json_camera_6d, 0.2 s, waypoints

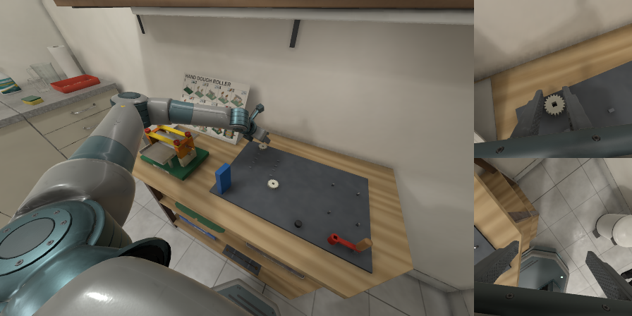R 559 251 257, 0 72 70, 29 67 -68, 128. L 134 -93 781, 50 16 85, 71 49 -51, 37. Base. Head 29 44. Camera 545, 0 -72 -70
{"right": {"position": [0.559, 0.251, 0.257], "rotation": [0.956, -0.205, 0.212, 0.295, 0.666, -0.685], "gripper": 0.128}, "left": {"position": [0.134, -0.093, 0.781], "rotation": [0.500, -0.856, -0.131, 0.708, 0.491, -0.508], "gripper": 0.037}, "base": [0.000, 0.000, 0.000], "head": [0.507, 0.769]}

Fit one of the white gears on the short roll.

{"right": {"position": [0.559, 0.251, 0.257], "rotation": [0.956, -0.204, 0.212, 0.295, 0.666, -0.685], "gripper": 0.128}, "left": {"position": [0.134, -0.091, 0.784], "rotation": [0.501, -0.855, -0.135, 0.706, 0.493, -0.508], "gripper": 0.037}, "base": [0.000, 0.000, 0.000], "head": [0.505, 0.769]}
